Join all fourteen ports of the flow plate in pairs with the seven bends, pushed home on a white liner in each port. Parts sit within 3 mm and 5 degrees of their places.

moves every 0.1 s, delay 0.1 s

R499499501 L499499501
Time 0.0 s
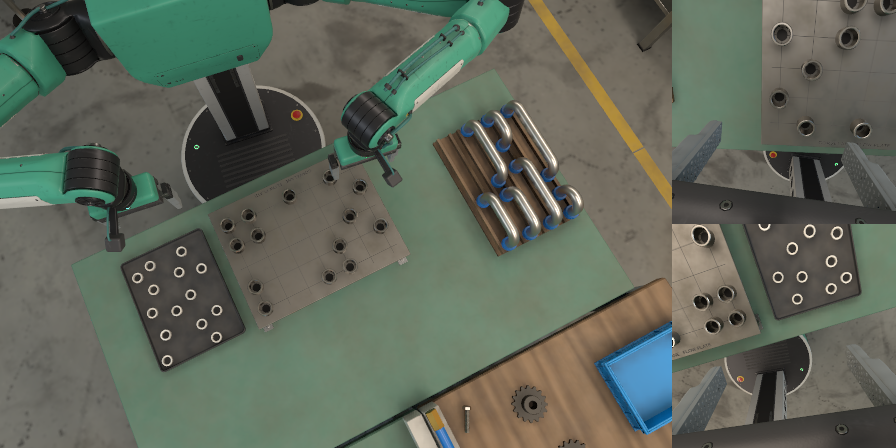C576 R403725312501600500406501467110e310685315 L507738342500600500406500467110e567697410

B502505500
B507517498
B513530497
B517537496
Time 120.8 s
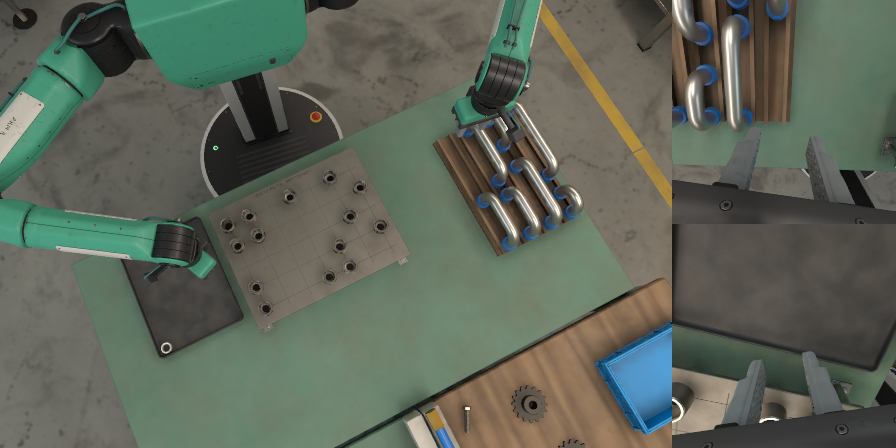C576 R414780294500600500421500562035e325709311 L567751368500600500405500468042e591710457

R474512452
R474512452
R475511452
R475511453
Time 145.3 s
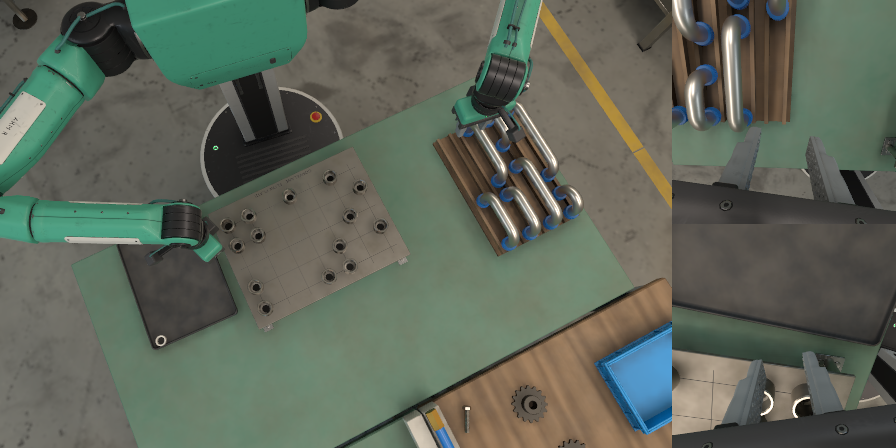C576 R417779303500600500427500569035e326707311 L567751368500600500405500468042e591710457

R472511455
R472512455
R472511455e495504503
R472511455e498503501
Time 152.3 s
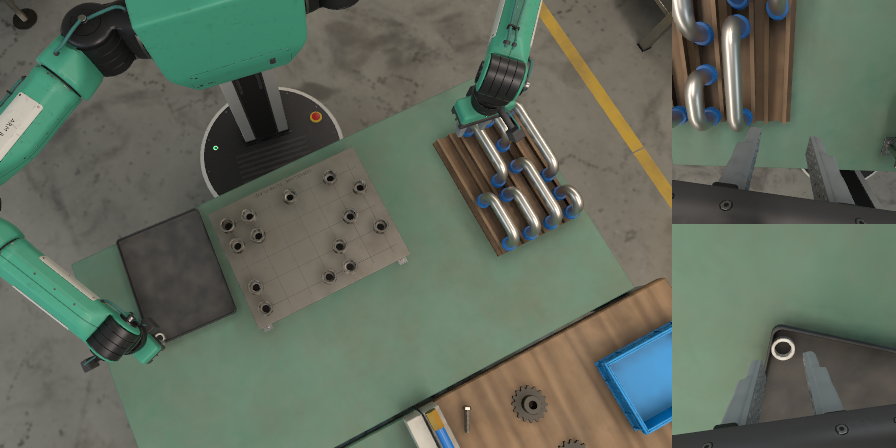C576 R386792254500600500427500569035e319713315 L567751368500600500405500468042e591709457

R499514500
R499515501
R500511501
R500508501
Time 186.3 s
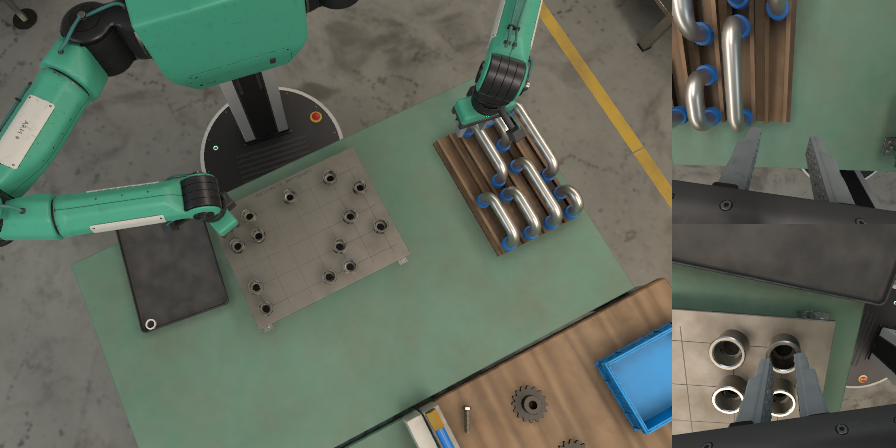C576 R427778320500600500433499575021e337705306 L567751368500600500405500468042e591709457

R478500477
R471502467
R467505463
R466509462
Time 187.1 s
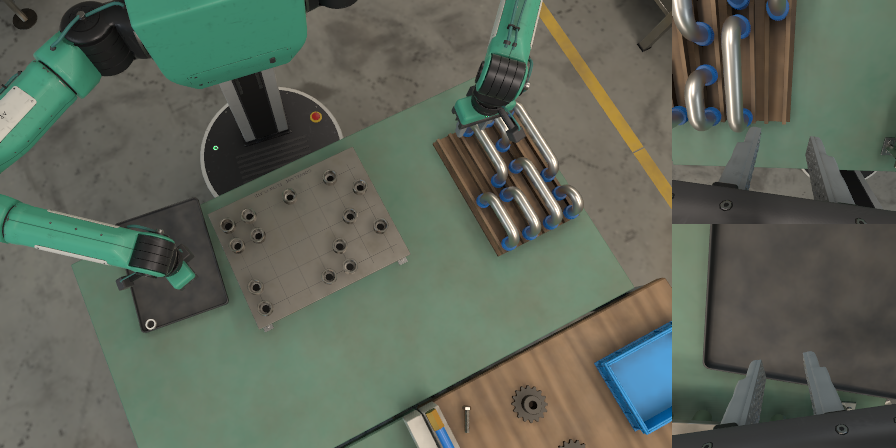C576 R403783290500600501434500575035e317708316 L567751368500600500405500468042e591709457

R466511461
R467511461
R468511462
R471509465
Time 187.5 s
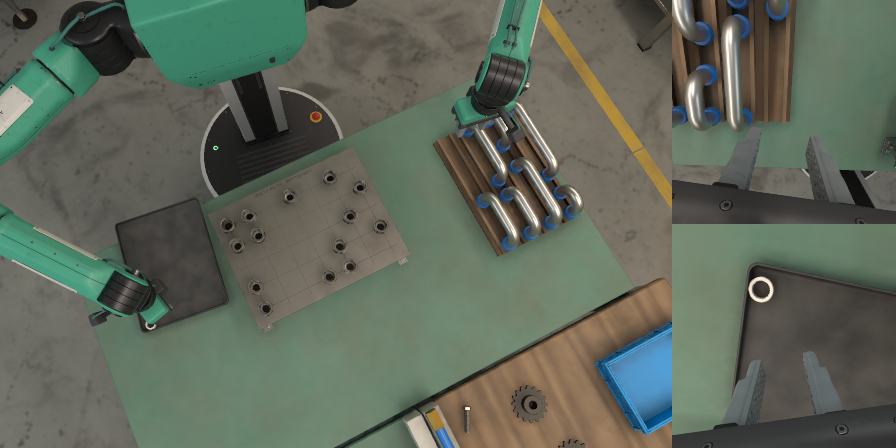C576 R389789273500600501434499575035e312710320 L567751368500600500405500468042e591709457

R478507475
R486504485
R493501493
hold
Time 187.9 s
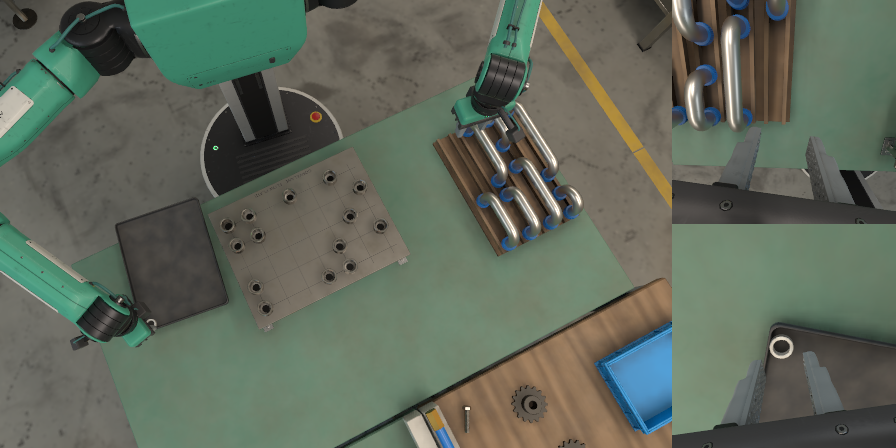C576 R380792262500600500434500575035e311712320 L567751368500600500405500468042e591709457

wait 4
R500499501
hold
hold
R500507500e504500496
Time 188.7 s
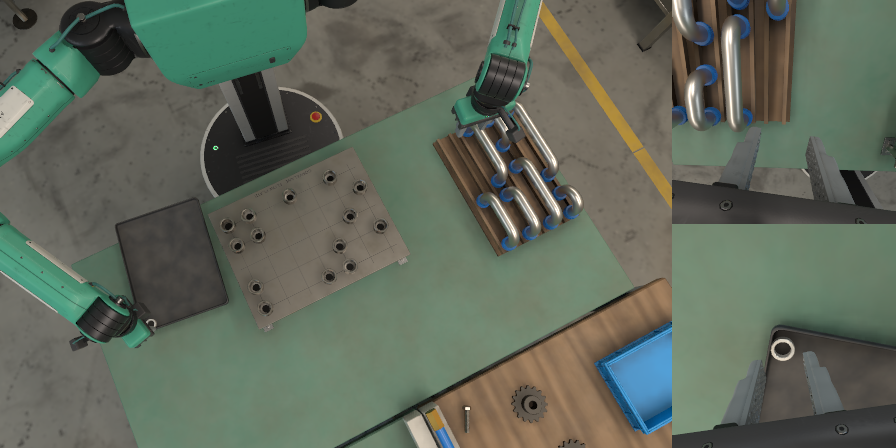C576 R380792262500600500434500575035e311712320 L567751368500600500405500468042e591709457

R499515500
R499515500
R500511501
R500509501
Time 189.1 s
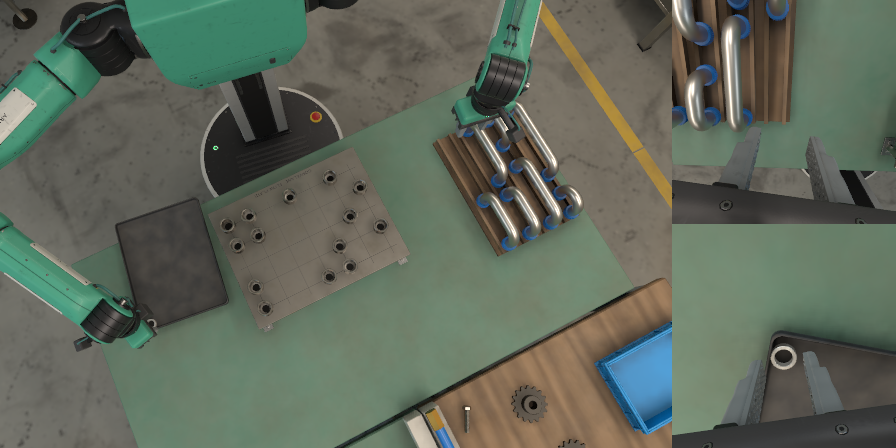C576 R380797262500600500434500575035e312713320 L567751368500600500405500468042e591709457

R499507501
R499505501
hold
R499505501501500500484
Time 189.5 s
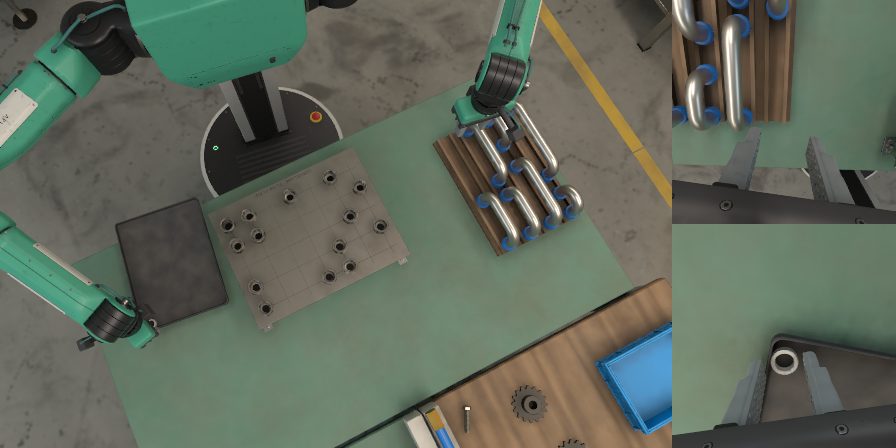C576 R380799262500600499434501575035e313714319 L567751368500600500405500468042e591709457

hold
hold
hold
R498501503
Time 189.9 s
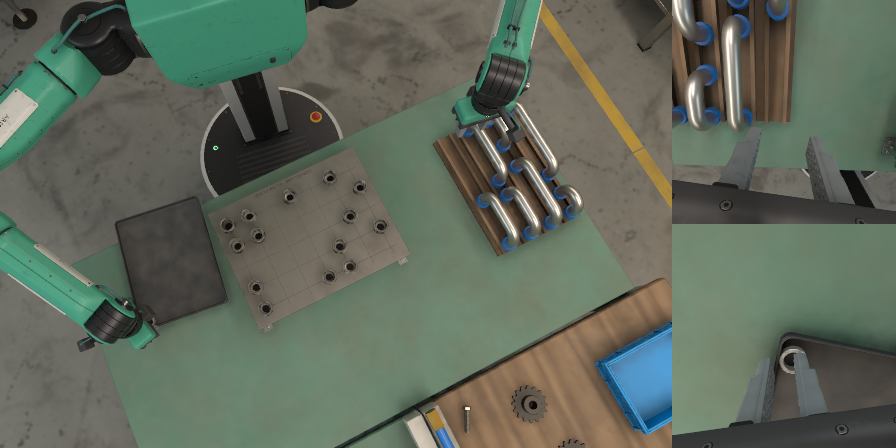C576 R381799262501600500434501575019e313714319 L567751368500600500405500468042e591709456

R499494503
R503485508
R511477516
R520476526
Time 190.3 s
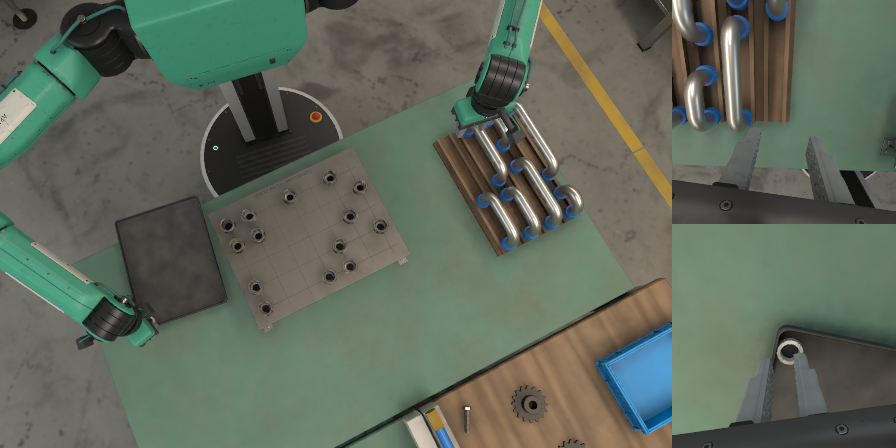C576 R382795264500600500434500575019e312713320 L567751368500600500405500468042e591709457

R527480533
R530484537e507492495
R531486539e508491494
R531485539500500500500
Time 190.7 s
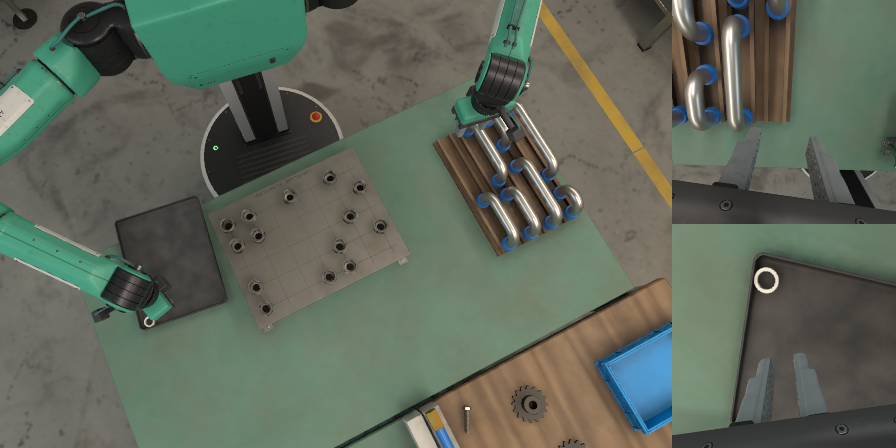C576 R394787279500600500434500575019e312710320 L567751368500600500405500468042e591709457

R531485539
R531485539
R531486539
R530486539
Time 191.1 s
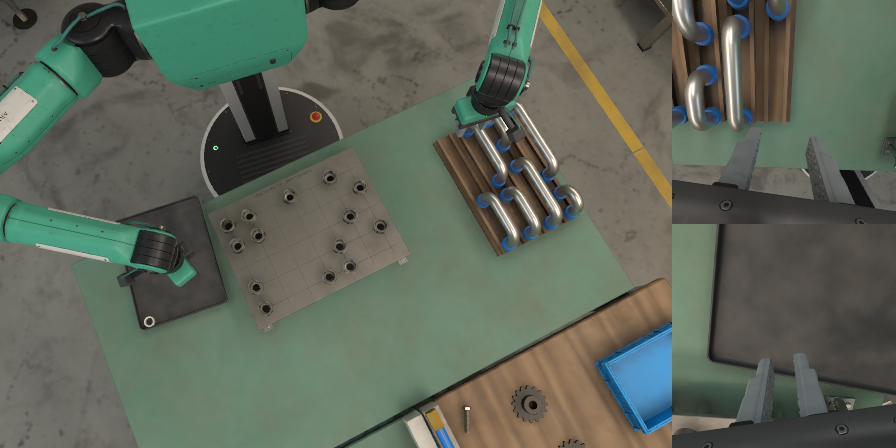C576 R408781296500600500434500575019e317708316 L567751368500600500405500468042e591710456

R530486538e526491485
R530490538e530492484
R530496538e532496484
R524501531
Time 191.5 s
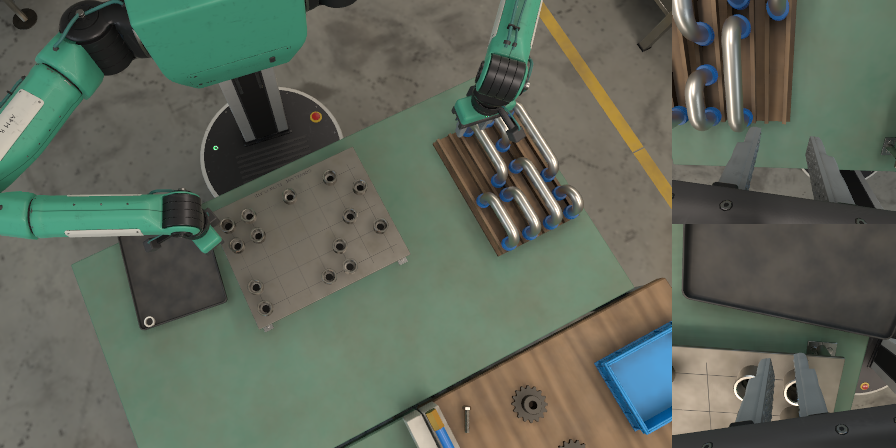C576 R421776313500600500434500575019e328704310 L567751368500600500405500468042e591708457

R516504520
R507506511
R501503505
hold
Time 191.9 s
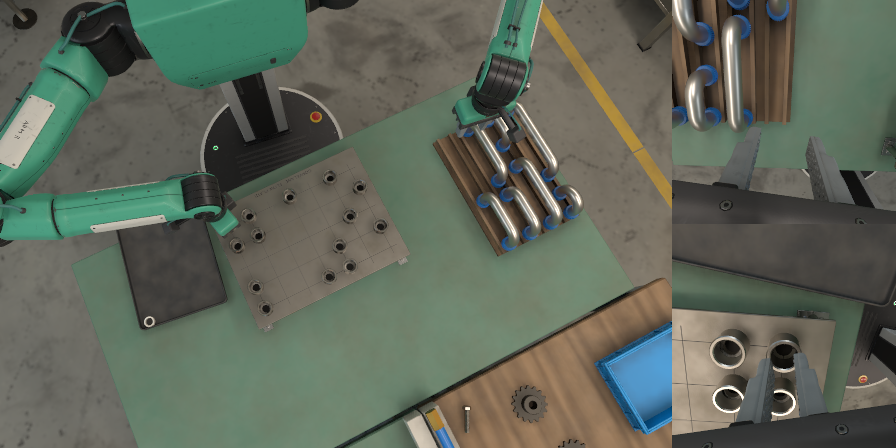C576 R427778321500600500434499575019e337705306 L567751368500600500405500468042e591709457

hold
hold
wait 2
R498500500
hold
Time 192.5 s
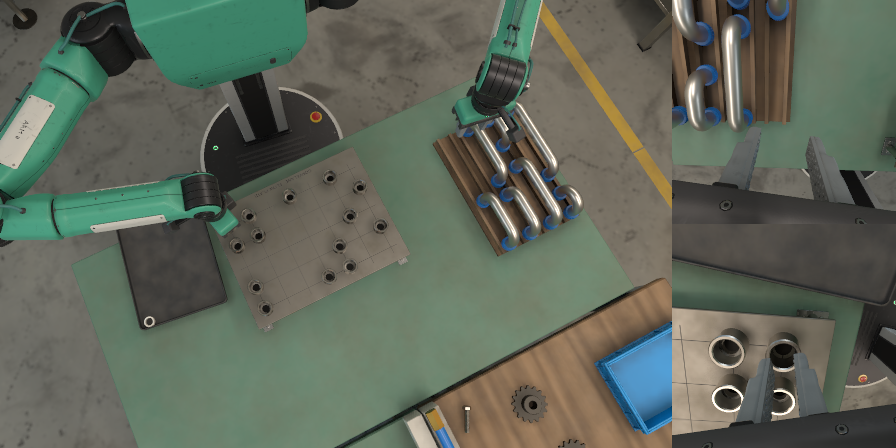C576 R427778321500600500434500575019e337705306 L567751368500600500405500468042e591709457

hold
hold
R494499495499500500516
R488499488
R478500477500500500500
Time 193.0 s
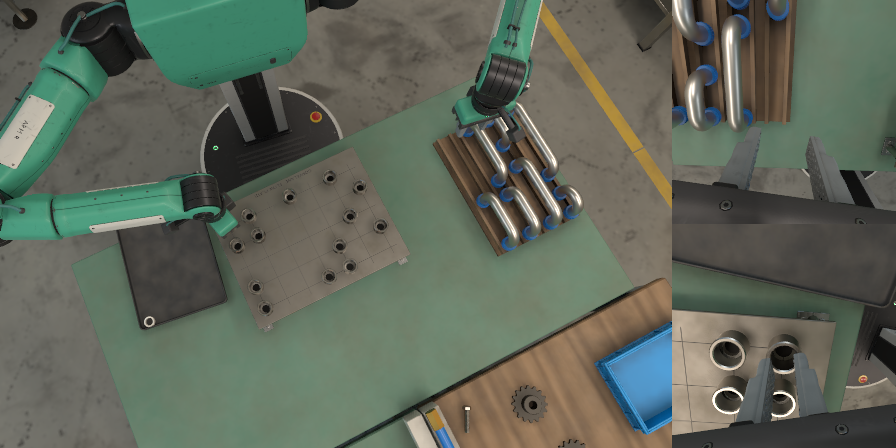C576 R426778319500600500434500575027e336705306 L567751368500600500405500468042e591709457

R470502468
R466505464
R466509463e474502515
R466511462
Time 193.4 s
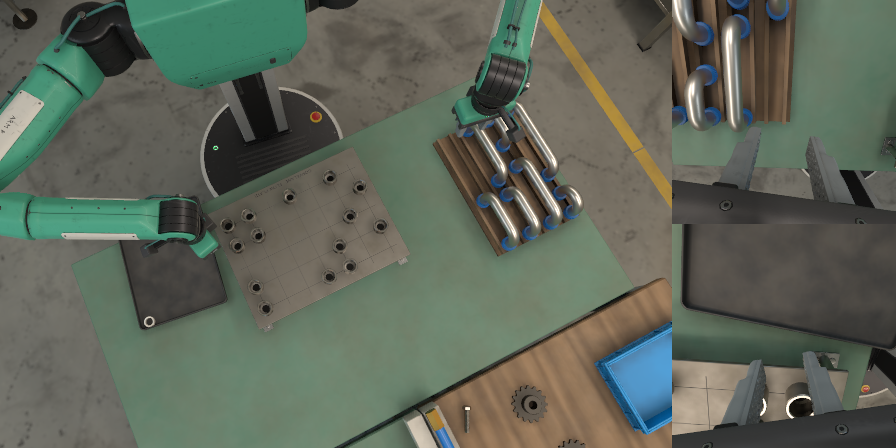C576 R415779306500600500434500575035e324707312 L567751368500600500405500468042e591709457

R466511462500500500500
R465511462
R466511462
R466511462
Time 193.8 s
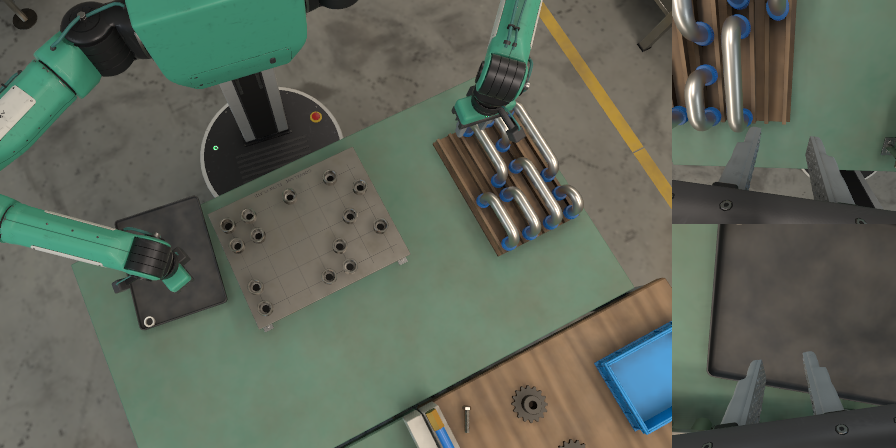C576 R401784289500600501433499575035e314709318 L567751368500600500405500468042e591709457

R466511463
R467511464e495502504
R470510466e499500501
R478507475
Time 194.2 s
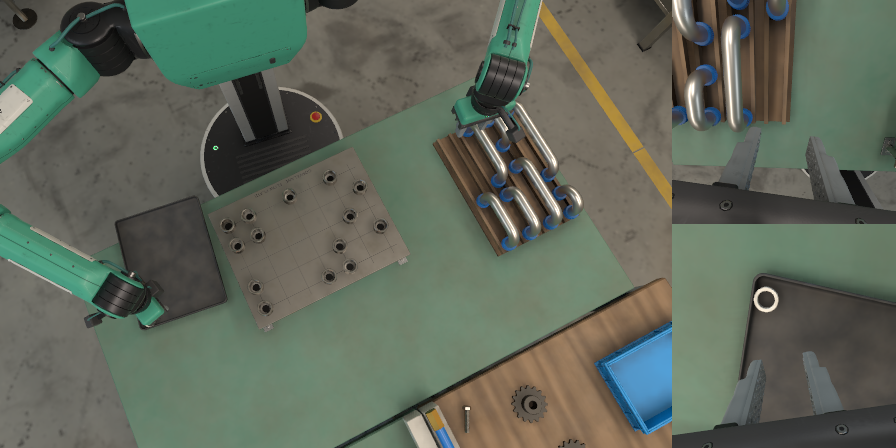C576 R386790272500600501433500575035e310711321 L567751368500600500405500468042e591709457

R485504485
R493501493
hold
hold
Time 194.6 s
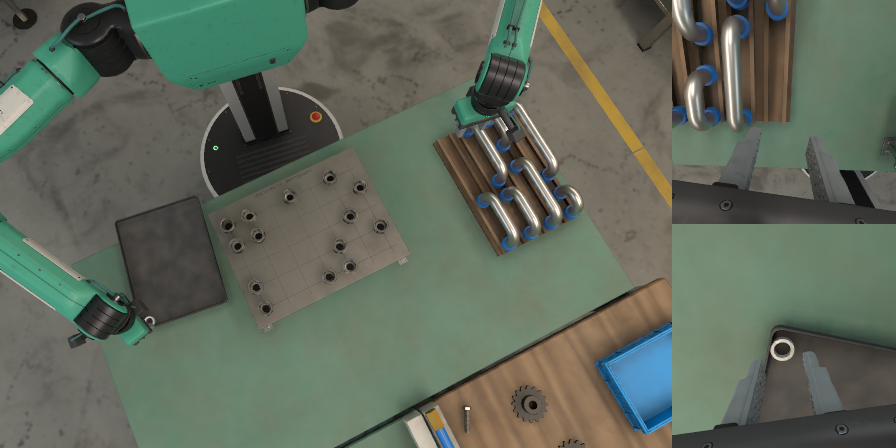C576 R379792264500600500434500575035e310711321 L567751368500600500405500468042e591710457

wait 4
R500499501
hold
R500499501
hold
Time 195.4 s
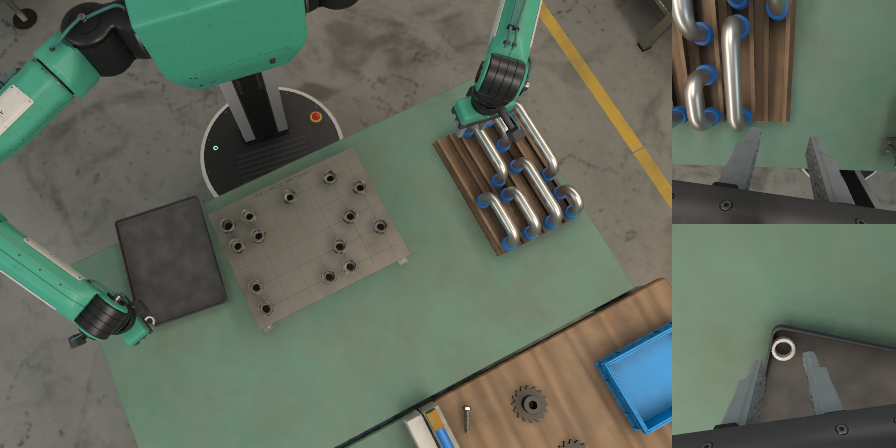C576 R379792264500600500434500575035e310711321 L567751368500600500405500468042e591710457

hold
R499507501
R499515500
R499515500
R499511501
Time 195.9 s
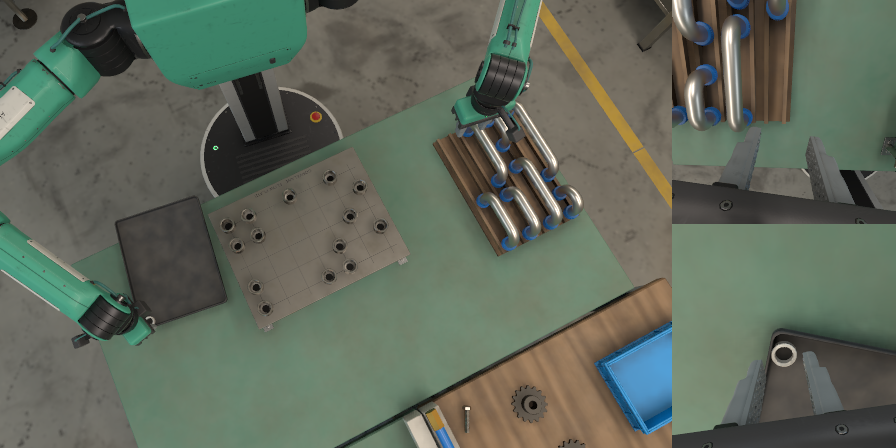C576 R379796264500600500434500575035e311713321 L567751368500600500405500468042e591710457

R499508501
R499507501
R500505501
hold
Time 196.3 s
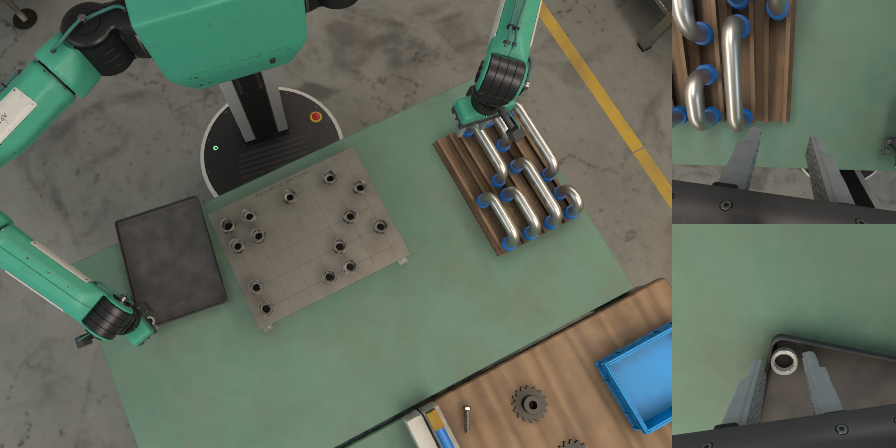C576 R379799264500600499434500575035e311714320 L567750368500600500405500468042e591709457

R499505501501500500484
hold
hold
hold
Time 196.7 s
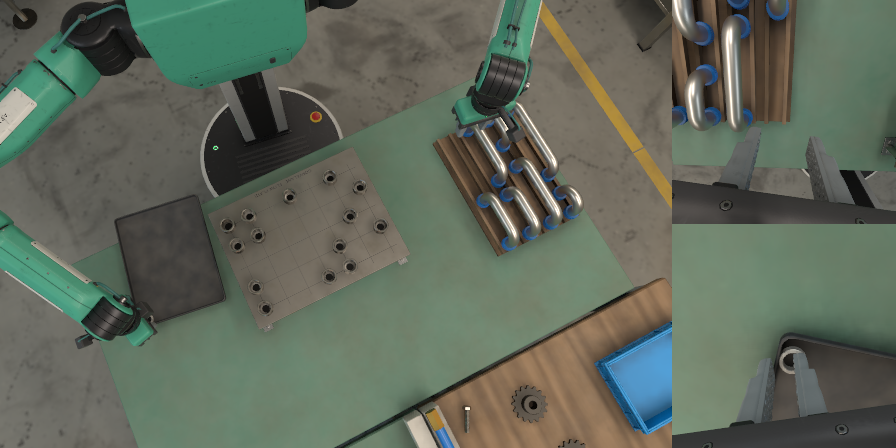C576 R380799263501600500434501575019e311714320 L567751368500600500405500468042e591709456

R499501503
R500494504
R504485508
R511477515
R520477525
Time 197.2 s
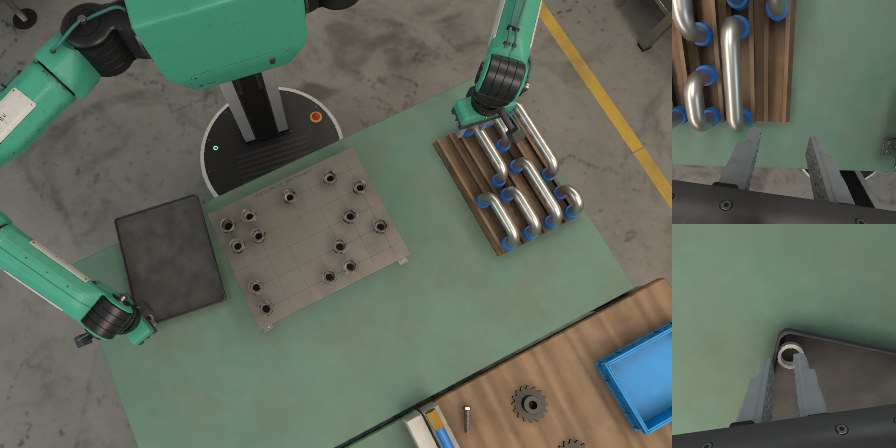C576 R380796265500600500434500575019e311713321 L567751368500600500405500468042e591710457

R527480533
R531484536e508492494
R532485537500500500500e509491493
R532485538
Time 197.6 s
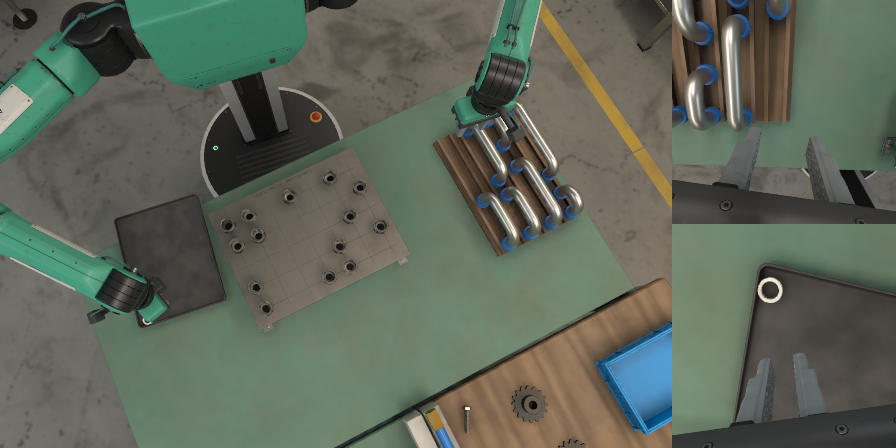C576 R391788278500600500434500575019e311710320 L567751368500600500405500468042e591709457

R531485538
R531485538
R532486538
R531486538500500500500
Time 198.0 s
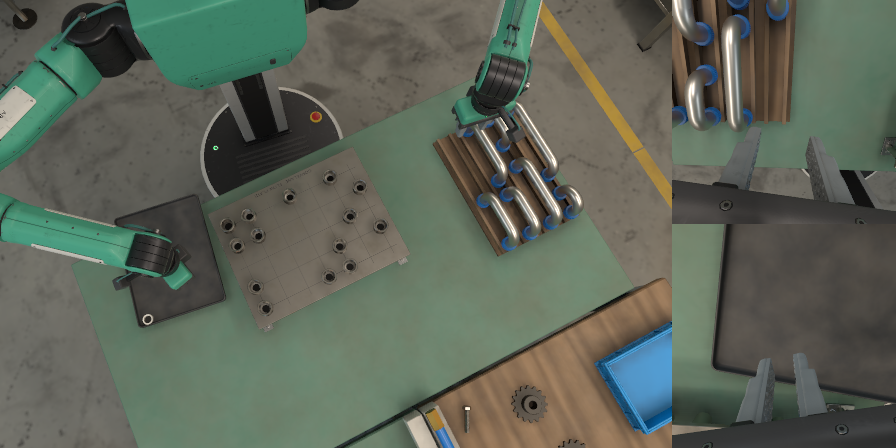C576 R405781294500600500434500575019e317708317 L567751368500600500405500468042e591710456

R532486538e527491484
R531490537e529491484
R530496537
R525501530
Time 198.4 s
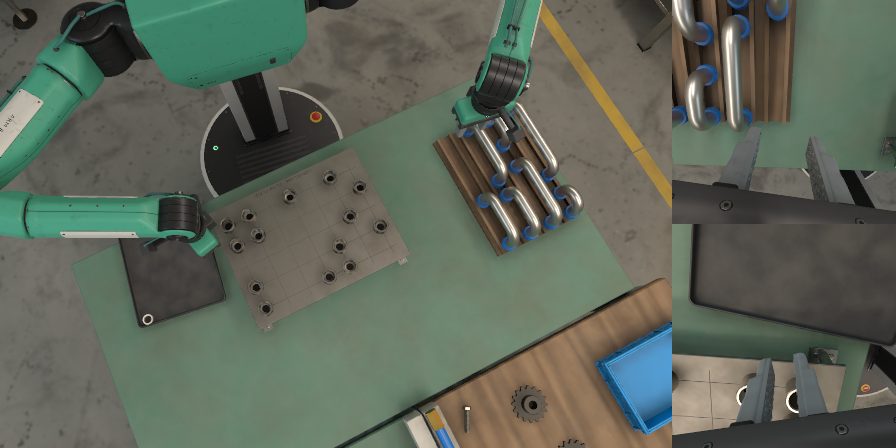C576 R419776311500600500434500575019e328704310 L567751368500600500405500468042e591710456

R516504520
R507506511
hold
R499500501
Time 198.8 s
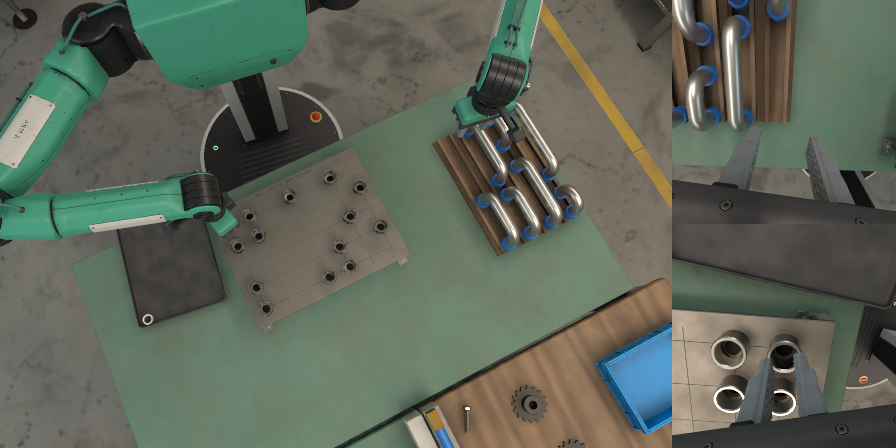C576 R427778320499600500434500575019e337705306 L567751368500600500405500468042e591710456

hold
hold
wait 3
R498500500
hold
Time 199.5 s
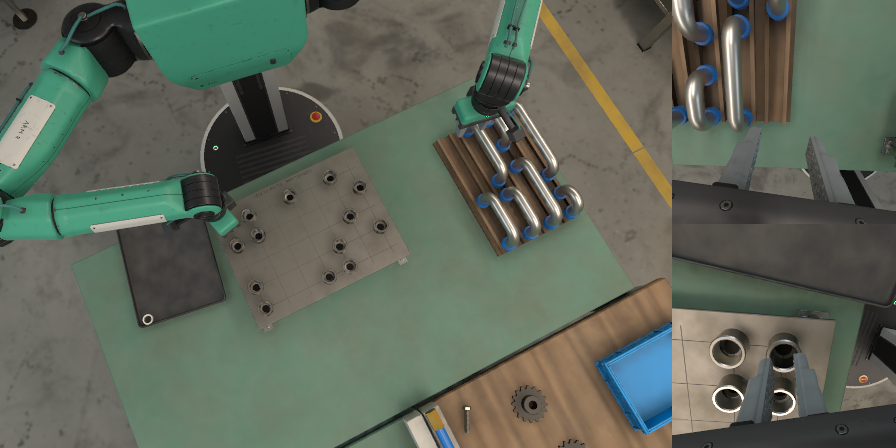C576 R427778320500600500434500575019e337705306 L567751368500600500405500468042e591710457

hold
hold
R494499496500500500516
R487499488
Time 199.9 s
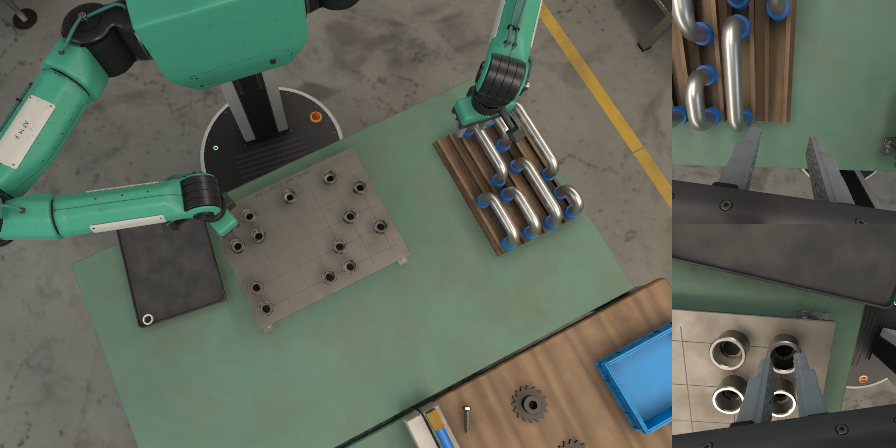C576 R427778320500600500433500575019e337705306 L567751368500600500405500468042e591710457

R478500478
R470501469
R465505465e470501516
R465509463
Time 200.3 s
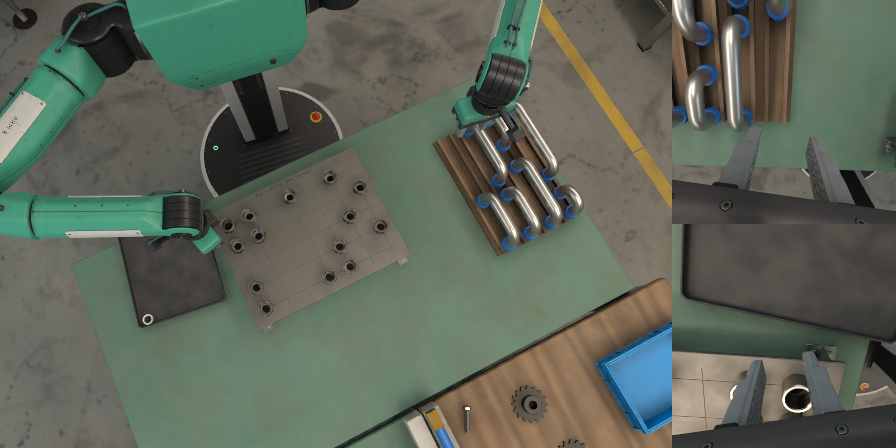C576 R417778309500600500434500575035e327706310 L567751368500600500405500468042e591710456

R465511463
R465512463
R465511463
R465511463
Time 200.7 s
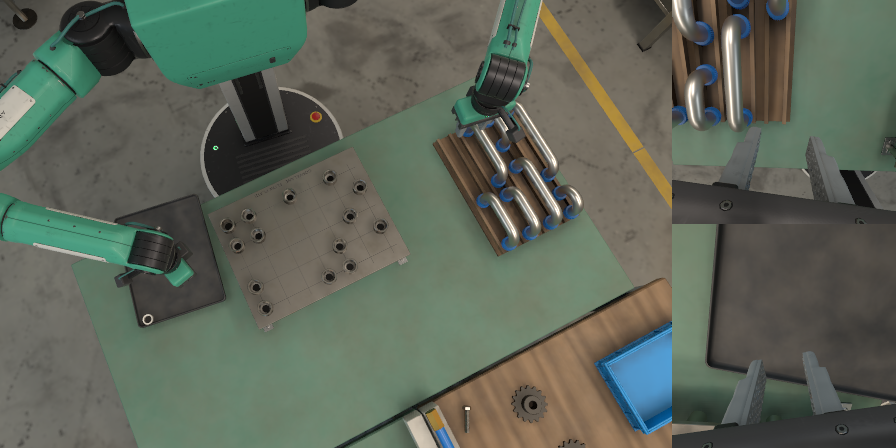C576 R402784292500600500433500575035e316708317 L567751368500600500405500468042e591709457

R465511463
R466511464e493502506
R467511465500500500500e495502504
R469510467e499503501
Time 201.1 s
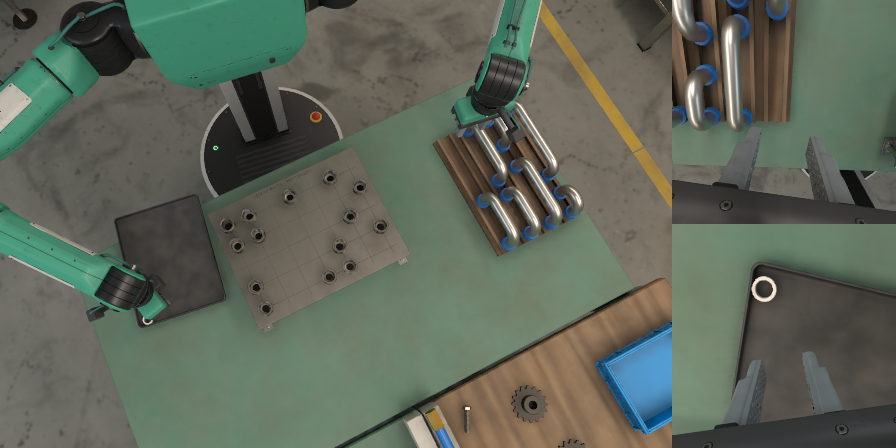C576 R387789275500600500433500575035e310710321 L567751368500600500405500468042e591709457

R476507475
R485504485
R493501494
hold
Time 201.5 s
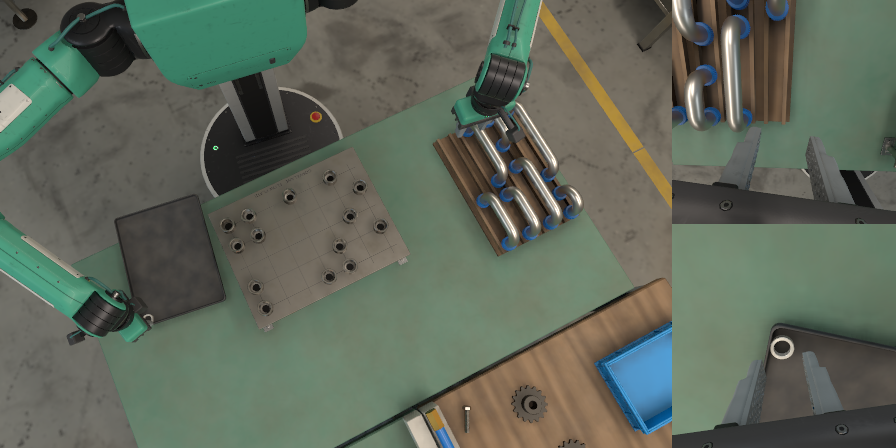C576 R378792265500600501433500575035e309711322 L567751368500600500405500468042e591709457

R500499500
hold
R500501501
R500507501
R499514500
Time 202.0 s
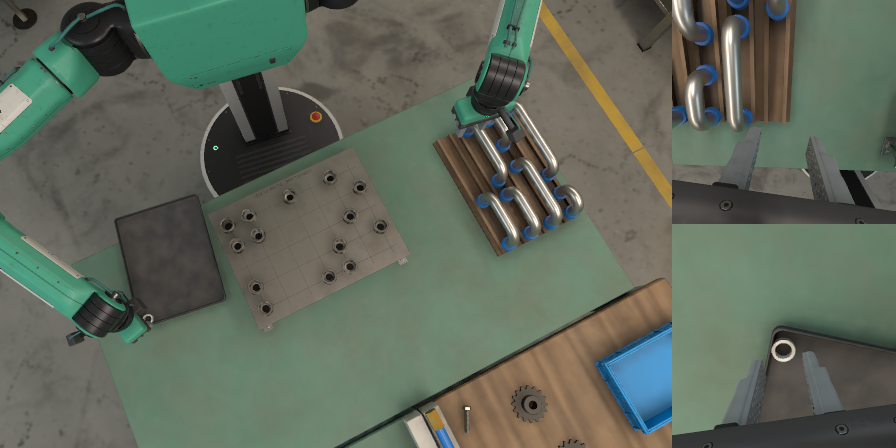C576 R378792265500600500434500575035e309711322 L567751368500600500405500468042e591709457

R499514500
R499511501
R500508501
R500507501
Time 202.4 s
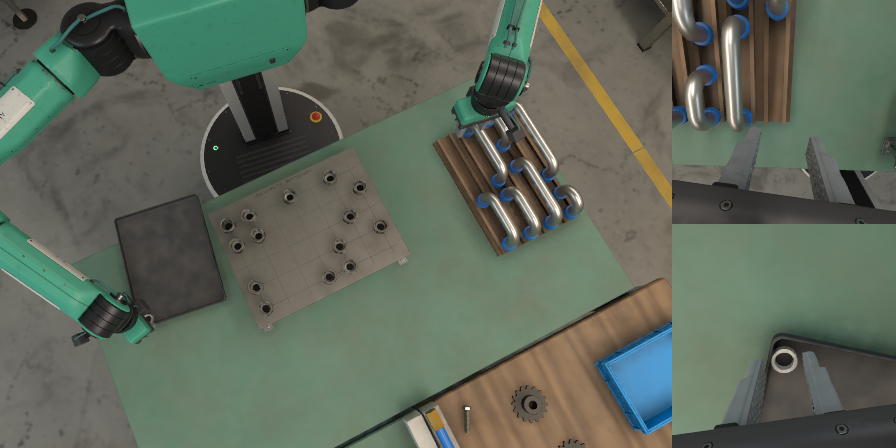C576 R378798265500600500434500575035e310713322 L567751368500600500405500468042e591709457

R500505501
R499505501500500500485
hold
hold
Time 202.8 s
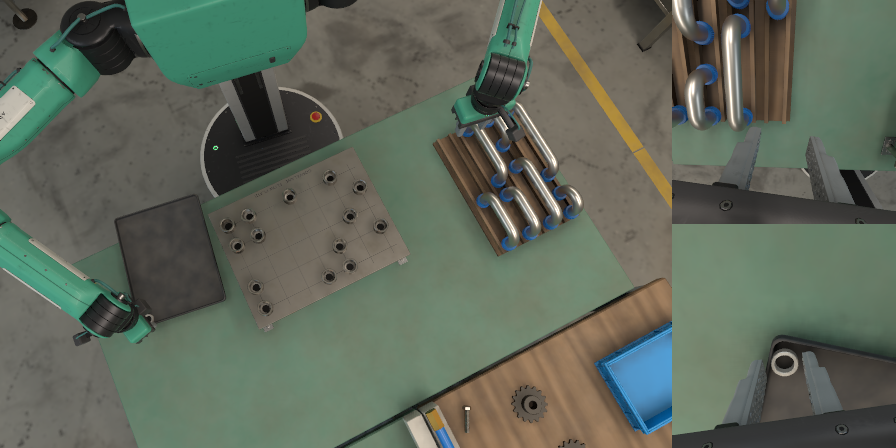C576 R378799265500600499434501575027e310714321 L567751368500600500405500468042e591709457

hold
R498504502
R499498503
R501490505
R508481511
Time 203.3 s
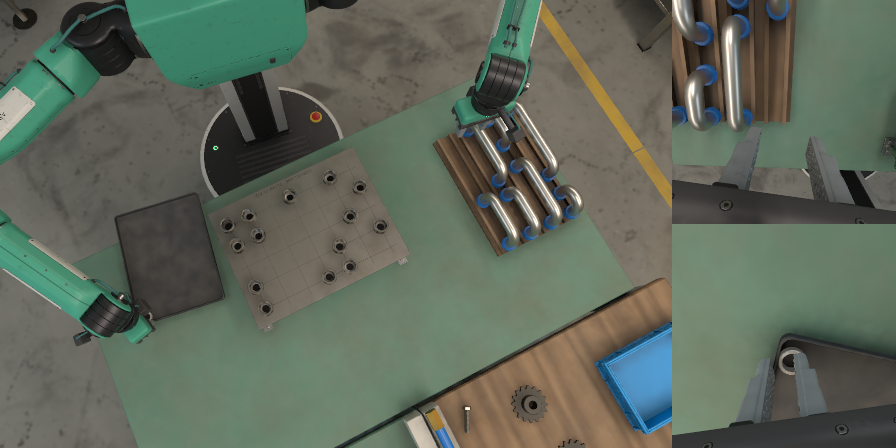C576 R378798265500600500434500575019e310714322 L567751368500600500405500468042e591709457

R516476520
R524478528
R530482534e506492495 Le500499498
R532485536e509492493
